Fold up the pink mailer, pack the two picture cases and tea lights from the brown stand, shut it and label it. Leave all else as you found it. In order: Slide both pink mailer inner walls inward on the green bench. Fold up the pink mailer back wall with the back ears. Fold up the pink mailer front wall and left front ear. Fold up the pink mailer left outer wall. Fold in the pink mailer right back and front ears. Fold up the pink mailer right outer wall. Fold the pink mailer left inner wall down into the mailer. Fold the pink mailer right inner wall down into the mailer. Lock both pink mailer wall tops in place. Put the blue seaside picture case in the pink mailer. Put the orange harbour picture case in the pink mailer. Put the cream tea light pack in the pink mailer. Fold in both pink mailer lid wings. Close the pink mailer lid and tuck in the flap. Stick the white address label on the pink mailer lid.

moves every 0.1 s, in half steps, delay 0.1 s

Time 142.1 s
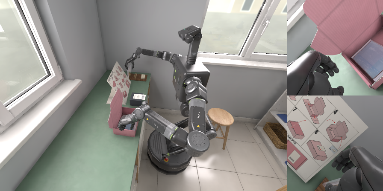C538 R466671607500600500401500483040t515520624i521574625m504574626r488575622l473577610e566631604 L481675394500600500595500468031t515476624i521430626m504430625r488430622l473427609e565632337

R480500608500526500500
R480500600500524500500
R489500561502514500500
R496498520
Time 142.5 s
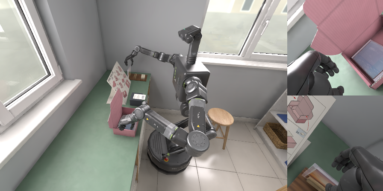C538 R462672630500600499400500502040t515520624i521574625m504574626r488575622l473577610e556634601 L481675394500600500595500468031t515476624i521430626m504430625r488430622l473427609e565632337

hold
hold
hold
hold
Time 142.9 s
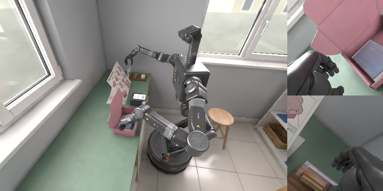C538 R462672632500600500400500504040t515520624i521574625m504574626r488575622l473577610e554634600 L481675394500600500595500468031t515476624i521430626m504430625r488430622l473427609e565632337

R500496496
R499496494
hold
hold
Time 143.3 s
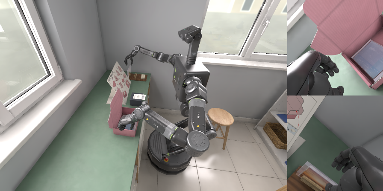C538 R461672632500600500400500504040t515520624i521574625m504574626r488575622l473577610e555634601 L481675394500600500595500468031t515476624i521430626m504430625r488430622l473427609e565632337

hold
R500526498t500504500i500495500m500494500r500495500l500497500
R500554498
R500568498t500504500i500495500m500494500r500495500l500497500
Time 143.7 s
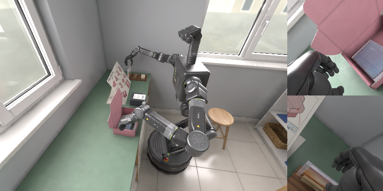C538 R461675632500600500400500504035t515521624i521571625m504571626r488572622l473575610e555635600 L481675394500600500595500468031t515476624i521430626m504430625r488430622l473427609e565632337

R500560500500498500500t500504500i500495500m500494500r500495500l500496500
R502538500i500495500m500494500r500495500l500496500
Rt500503500i500495500m500494500r500495500l500496500
Rt500504500i500495500m500494500r500495500l500495500
